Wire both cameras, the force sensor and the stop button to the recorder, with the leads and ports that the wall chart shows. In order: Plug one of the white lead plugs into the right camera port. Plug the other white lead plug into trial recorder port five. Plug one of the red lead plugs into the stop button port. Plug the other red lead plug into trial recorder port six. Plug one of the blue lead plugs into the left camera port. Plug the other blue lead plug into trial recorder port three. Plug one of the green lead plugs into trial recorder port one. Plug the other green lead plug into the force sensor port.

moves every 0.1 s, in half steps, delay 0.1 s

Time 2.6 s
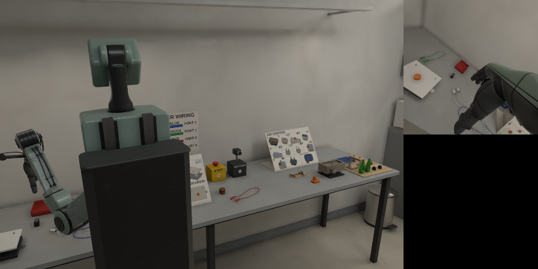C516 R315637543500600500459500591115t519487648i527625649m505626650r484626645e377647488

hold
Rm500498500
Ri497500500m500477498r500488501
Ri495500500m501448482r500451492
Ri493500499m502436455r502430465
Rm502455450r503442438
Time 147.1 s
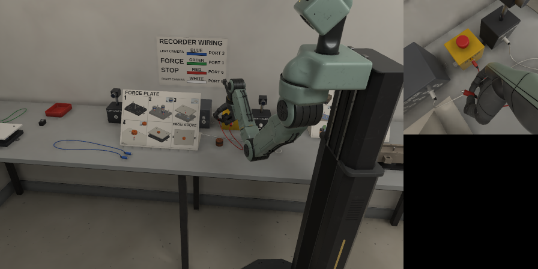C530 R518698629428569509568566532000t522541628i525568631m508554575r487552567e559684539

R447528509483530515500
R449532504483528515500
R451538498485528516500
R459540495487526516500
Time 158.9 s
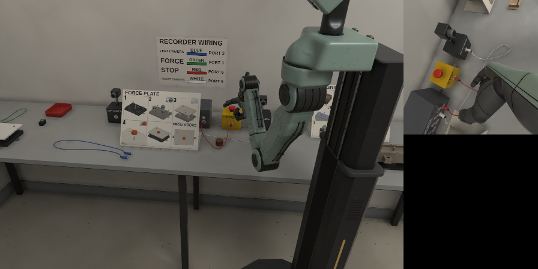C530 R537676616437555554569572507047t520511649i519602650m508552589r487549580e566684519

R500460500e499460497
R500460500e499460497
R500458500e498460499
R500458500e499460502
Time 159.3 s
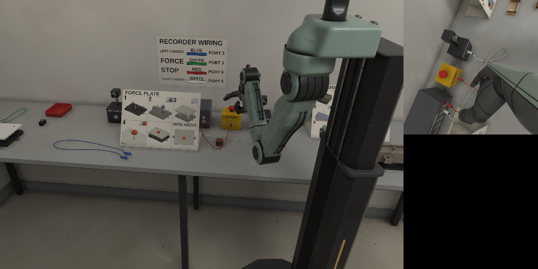C530 R537666616437555554569572507047t520511649i519602650m508552589r487549580e566674519

R500460500e498460499
R500462500e499460497
R500460500e499460497
R500458500e498460499
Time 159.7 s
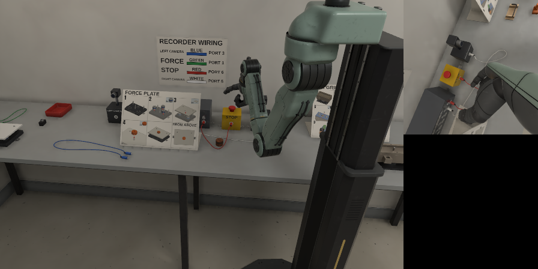C530 R537657616437555554569572507047t520511649i519602650m508552589r487549580e566665520

R500460500e499460497
R500460500e499460497
R500458500e498460499
R501460498e498460499
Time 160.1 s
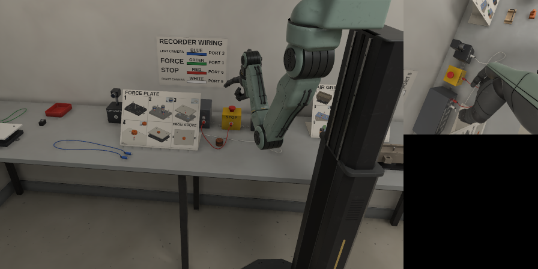C530 R537647616437555554569572507047t520511649i519602650m508552589r487549580e566654520

R501466498e500462496
R500474500e501466492
R500486500e500480494
hold
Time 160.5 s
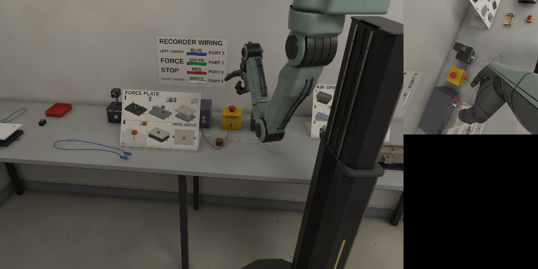C530 R537640616437555554569572507047t520510649i519602650m508552589r487549580e566647518

hold
hold
hold
B501500501
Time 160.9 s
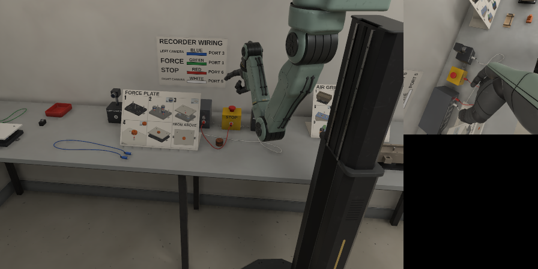C530 R537641616437555554569572507047t520511649i519602650m508552589r487549580e566647518

B504500501
B510500502
B515500503
R494500500 B520500505
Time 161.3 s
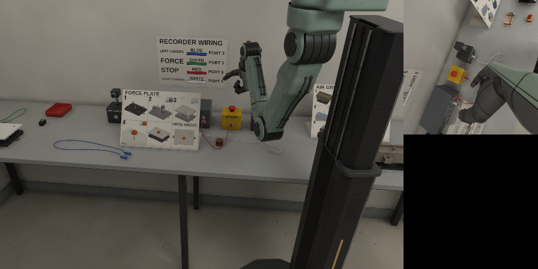C530 R535640616436555554569572508047t520511649i519602650m508552589r487549580e564647518

B526500506
B531500507
B535500508
B540500509
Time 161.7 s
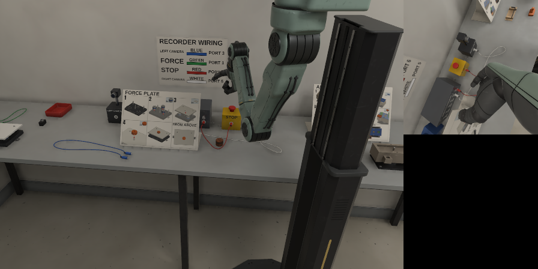C530 R520640614435555553569572509047t520511649i519602650m508552589r487549580e552647517

B544500509
B548501510
B551501512
B555501511
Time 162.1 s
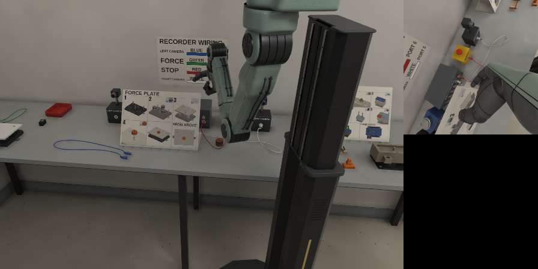C530 R495640611434555551568572511047t520510649i519602650m508552589r487549580e532647515

B557501511
B560501511
B562501512
B564501512
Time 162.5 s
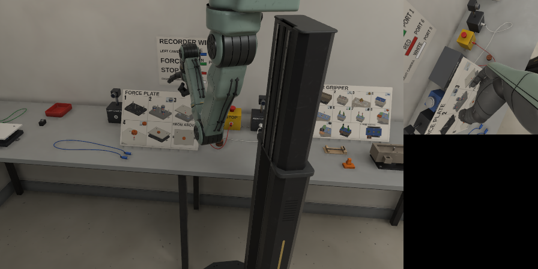C530 R465640606432555548568572514047t520511649i519602650m508552589r487549580e505647512

B564501513
B565501513
B565501513
B565501513
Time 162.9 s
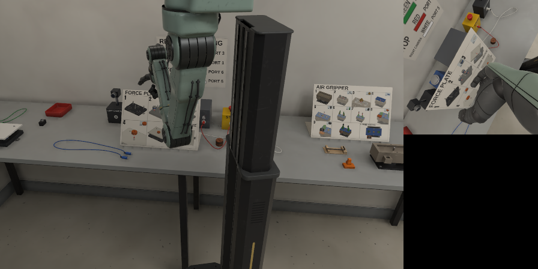C530 R431640599430555545567572516047t520511649i519602650m508552589r487549580e475647506

B565501513
B564501513
B562501512
B560500512
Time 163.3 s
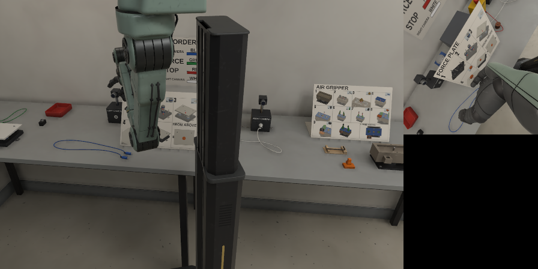C530 R397640590428555542567572519047t520511649i519602650m508552589r487549580e446647500

B557500511
B554501513
B551501512
B548500509
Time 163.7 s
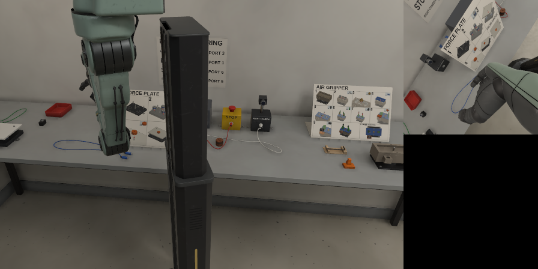C530 R368640582427555540566572522047t520510649i519602650m508552589r487549580e420647493

B544500508
B540500509
B535500508
B530500507
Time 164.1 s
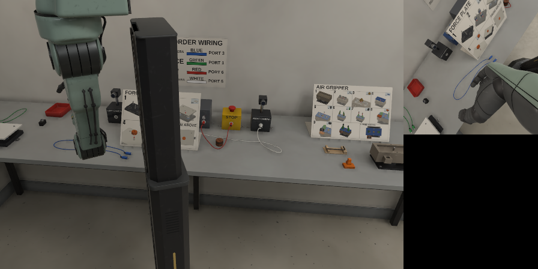C530 R345640574426555538565572523047t520510649i519602650m508552589r487549580e396647486

B525500506
B521500505
B516500503
B510500502
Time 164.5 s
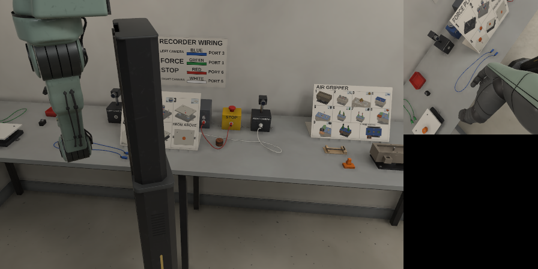C530 R335640571425555537565572524047t520510649i519602650m508552589r487549580e388647483

hold
B502500499
B504500495
B507500491
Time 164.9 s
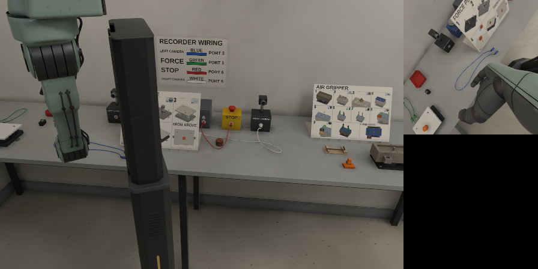C530 R333640570425555537565572524047t520510649i519602650m508552589r487549580e385647482

B511500487
B515500482
B518500478
R502500501 B521500474
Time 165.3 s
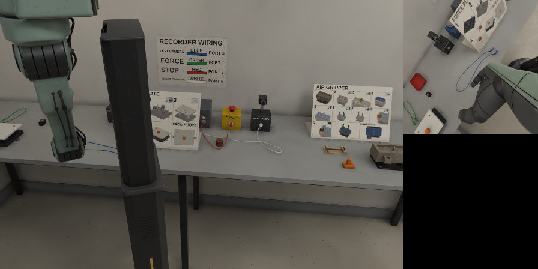C530 R333640573427555541566572521047t520510649i519602650m508552589r487549580e380647483

B525499470
B528499466
B531499464
B534499461
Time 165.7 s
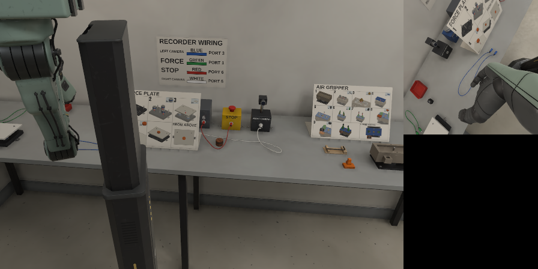C530 R335640578431555547568572515047t520510649i519602650m508552589r487549580e375647484

B536499457
B539498453
B542498450
B545498448
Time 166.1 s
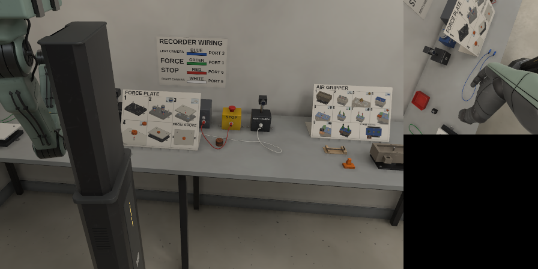C530 R337640586438555556569572505047t520511649i519602650m508552589r487549580e364647487

B547498446
B549497443
R502500501 B551497440
R502500501500502500500 B552497439
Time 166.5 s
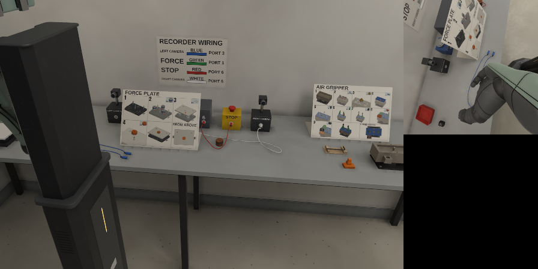C530 R341640595449555566569572493047t520510649i519602650m508552589r487549580e351647492

B554497437
B556496434
R499502502 B557496433
B558496433
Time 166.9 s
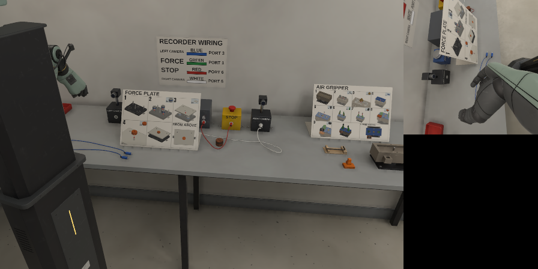C530 R348640604464555575566572479047t520510649i519602650m508552589r487549580e337647502

B559496433
B559496432
B560496431
B560496430
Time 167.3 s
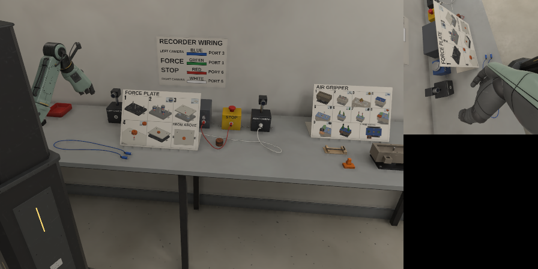C530 R358640613482555582559572464047t520510649i519602650m508552589r487549580e322647518

B560496429
B560496430
B560496431
B559496431
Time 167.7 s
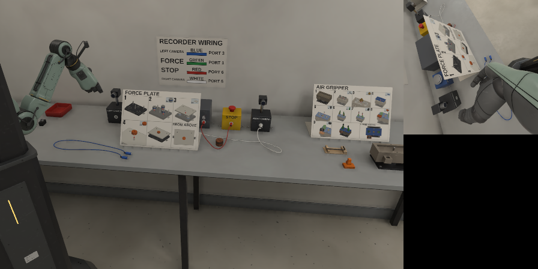C530 R368640619498555583551572454047t520510649i519602650m508552589r487549580e315647530

B558496432
B557496433
B556496435
B555496437
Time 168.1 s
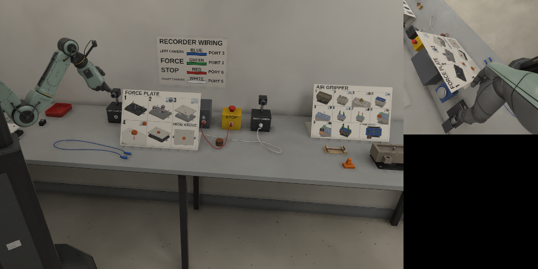C530 R380640622516555582540572444047t520510649i519602650m508552589r487549580e309647547

B553496439
B551496441
R500500500 B549496444
B548497446
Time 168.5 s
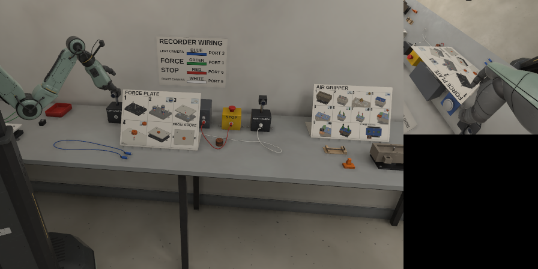C530 R392640623533555577527572436047t520510649i519602650m508552589r487549580e307647567

B545497450
B543497452
B540497456
B537498460
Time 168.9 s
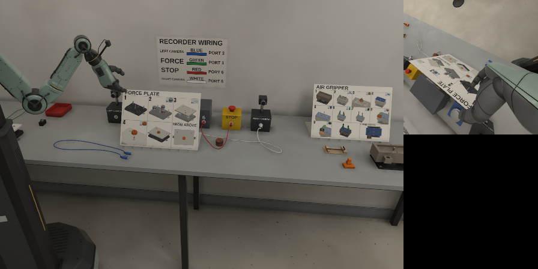C530 R401640622545555570517572433047t520510649i519602650m508552589r487549580e308647580

B534498464
R500500500 B532498466
B529498470
B525499476
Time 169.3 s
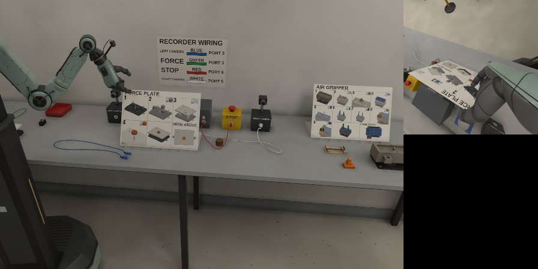C530 R407640621552555565509572431047t520510649i519602650m508552589r487549580e310647588

B522499481
B519499482
R498498499500498500500 B516499485
B512499489
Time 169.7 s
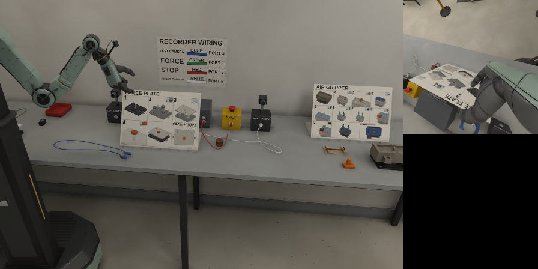C530 R411640620557555561504572431047t520510649i519602650m508552589r487549580e312647595

B508499492
B505499494
hold
hold
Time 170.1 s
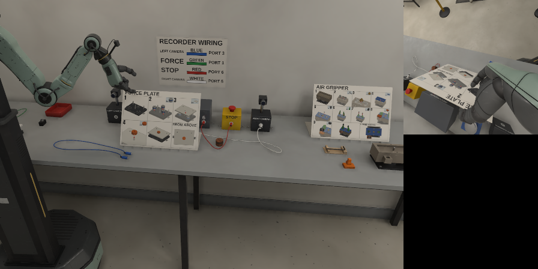C530 R412640621558555560504572431047t520510649i519602650m508552589r487549580e313647598

R500500500
hold
hold
hold
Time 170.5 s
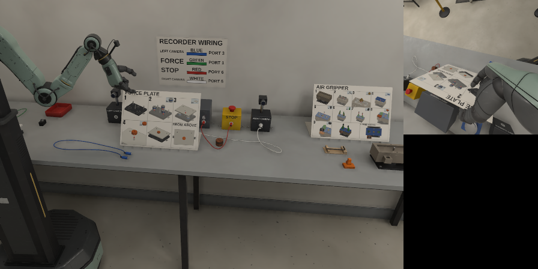C530 R412640621558555560503572431047t520510649i519602650m508552589r487549580e313647598

hold
hold
R496510494497500501500 B500500500
R491524490496500505500
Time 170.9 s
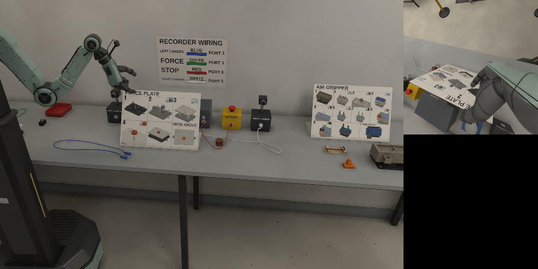C530 R413641620558555560503572431047t520510649i519602650m508552589r487549580e313647598

R486542482492502510500
R483558472488502515500
R479574466485502518500
R475586460482502519500
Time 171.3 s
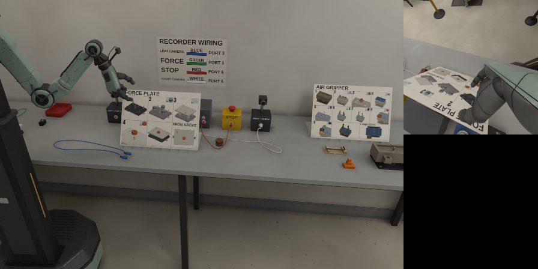C530 R409652615553564555497567426047t520510649i519602650m508552589r487549580e310649597

R474588457481502521500
R473586459480502522500
R473586459480502524500
R474588457480502524500
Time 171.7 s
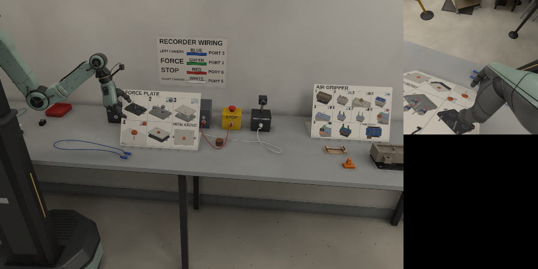C530 R402674604540581543485552416047t520510649i519602650m508552589r487549580e304651595

R474590457480502524500
R475586460480500524500
R478576463483500521500
R480564469486500518500
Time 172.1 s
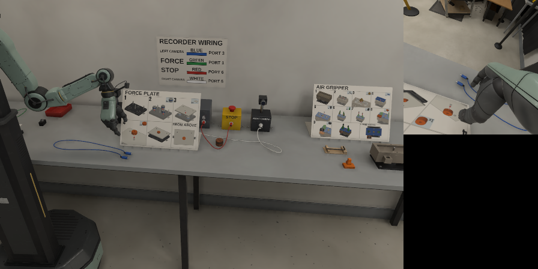C530 R396692596526591532477538410047t520510649i519602650m508552589r487549580e302652595

R485548477489500513500
R492530486493500508500
R496512494
R499502497497500501500
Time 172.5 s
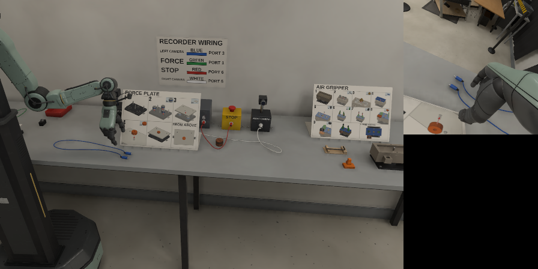C530 R393702591518595526474530408047t520510649i519602650m508552589r487549580e303652594

hold
hold
hold
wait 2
R509506499
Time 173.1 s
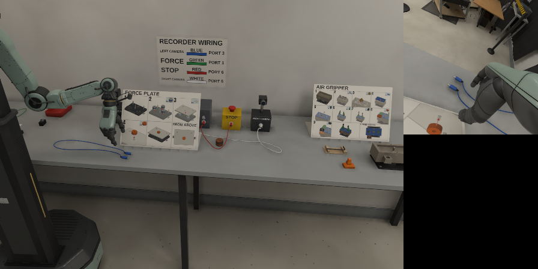C530 R393702591517595525474529408047t520510649i519602650m508552589r487549580e303652594

R520516497503500499500
R536530497
R547540495503500499500
R543538495504500500500
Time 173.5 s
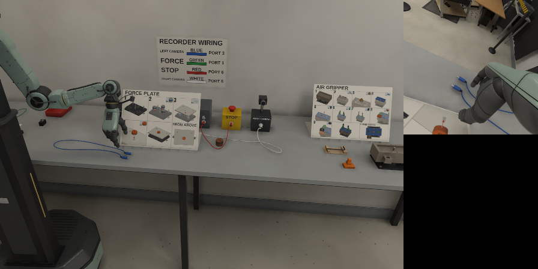C530 R398705591518595527474530408047t520510649i519602650m508552589r487549580e306650594

R531534497
R516528498501500498500
R503522499
R497518497498500499500
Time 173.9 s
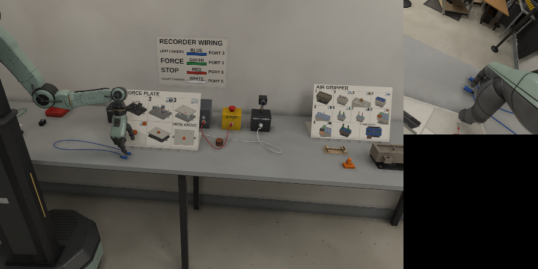C530 R405713590517594529474532409047t520510649i519602650m508552589r487549580e313648594

R497514492494500500500
R497510486488500502500
R496510483486500503500
R497508486479500505500
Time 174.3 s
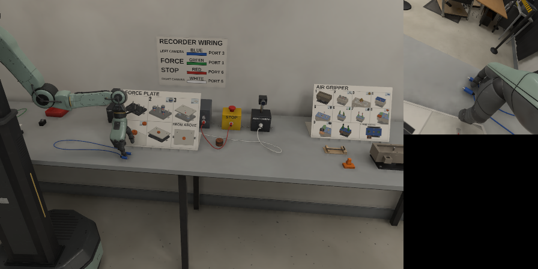C530 R404716588517596524474528407047t520510649i519601650m508552589r487549580e313648594

R496506488476500506500
R497506492481500505500
R500504496486500503500
R499502497
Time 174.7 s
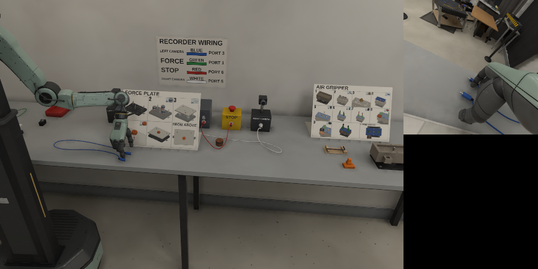C530 R403718585513599510474513404047t520510649i519601650m508552589r487549580e316646597

R498500499497500501500
hold
hold
hold
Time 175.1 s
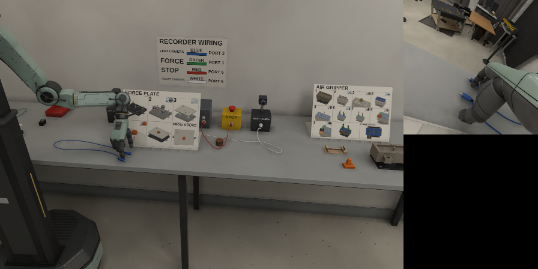C530 R403718584512599506474509404047t520510649i519601650m508552589r487549580e316646597

hold
R499500502490500503500
R500500504481502505500t500503496i500497494
R500502506t500505492i500496493
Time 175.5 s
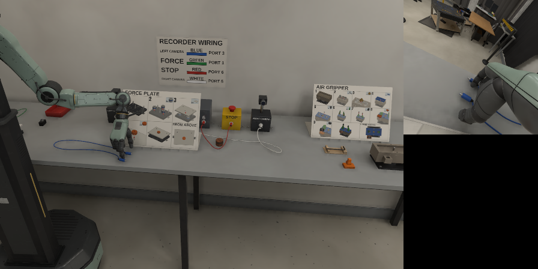C530 R403719584511599503474506404047t520510649i519601650m508552589r487549580e317645598

R498504506i500496491
R497508501t500502494i501496492
R498510499t501504492i502496492
R500514500t501506490i501496492
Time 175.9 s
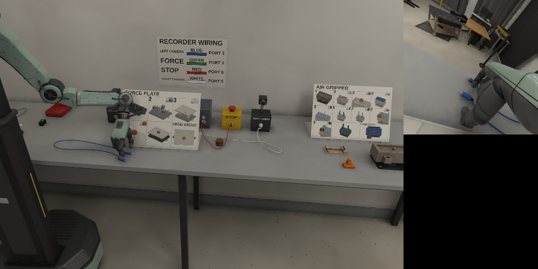C530 R403720585510599498473500404037t520516640i520594638m508552589r487549580e319644600

R499518502t501505490i501496493
R499520502t501505495i501496496
R500518500t501504498i501496499
R500514500i501495500
